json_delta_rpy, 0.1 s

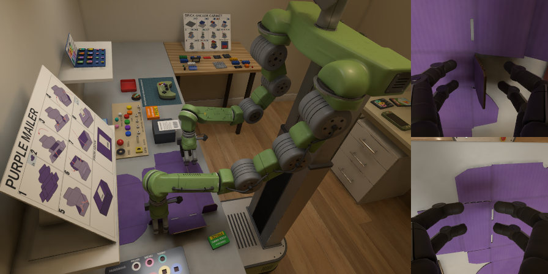R 392 -125 837, -1 15 -99, -3 99 15, 39, tips 18 -28 130, 18 27 131, -18 28 131, -18 -27 130. L 561 153 813, -1 -1 -100, -3 100 0, 71, tips 18 44 147, 18 -43 147, -18 -43 147, -18 39 147. Base. Camera 607 677 1767, -25 -69 -68, -96 24 11

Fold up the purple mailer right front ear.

{"left": {"grip": 0.57}}
